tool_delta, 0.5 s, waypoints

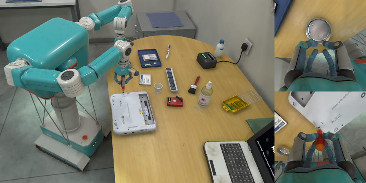R -55 799 896, -2 100 1, -99 -1 -16, 17, tips 0 -15 122, 14 0 122, 0 15 122, -16 0 122. L -82 834 1214, 0 100 0, 15 0 -99, 22, tips 0 18 123, 18 0 123, 0 -17 123, -18 0 123. Base. Camera 1674, 2 69 72, 100 -3 0

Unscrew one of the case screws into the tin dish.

R501500496500501443485t501528480i462507467m505462466r537509470 L500500500500500500499t500499500i500500500m500500500r500500500 B500500500
